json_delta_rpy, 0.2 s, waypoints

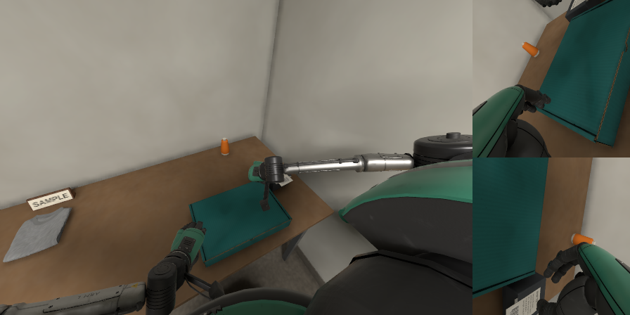R 407 -329 193, 15 -67 -73, 79 53 -32, 31, tips 15 24 124, 23 70 125, 6 70 125, -10 40 66, -22 39 60. L 301 -2 137, 21 7 -97, -77 62 -12, 96, tips 15 12 122, 21 -106 124, 4 -106 126, -13 -106 121, -28 -104 102. Base. Head -26 41. Camera 78 -37 689, 67 -33 -66, -43 -90 0

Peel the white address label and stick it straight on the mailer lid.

{"right": {"position": {"x": -4.6, "y": -20.3, "z": -1.0}, "rotation": {"roll": -6.4, "pitch": 0.8, "yaw": 7.0}, "thumb": {"thumb_x": 0.1, "thumb_y": -0.1, "thumb_z": 0.0}, "index": {"index_x": 0.0, "index_y": -0.1, "index_z": 0.0}, "middle": {"middle_x": 0.0, "middle_y": 0.2, "middle_z": 0.1}, "ring": {"ring_x": -0.1, "ring_y": 0.1, "ring_z": -0.6}, "little": {"little_x": 0.2, "little_y": 0.1, "little_z": 0.0}}, "left": {"thumb": {"thumb_x": -0.8, "thumb_y": 0.0, "thumb_z": 0.0}, "index": {"index_x": -0.1, "index_y": 0.0, "index_z": 0.0}, "middle": {"middle_x": -0.2, "middle_y": 0.7, "middle_z": -0.1}, "ring": {"ring_x": 0.1, "ring_y": 0.3, "ring_z": 0.2}, "little": {"little_x": -0.2, "little_y": 0.1, "little_z": 0.3}}, "base": {"forward": 0.0, "left": -0.1, "turn_left": 0.0}}
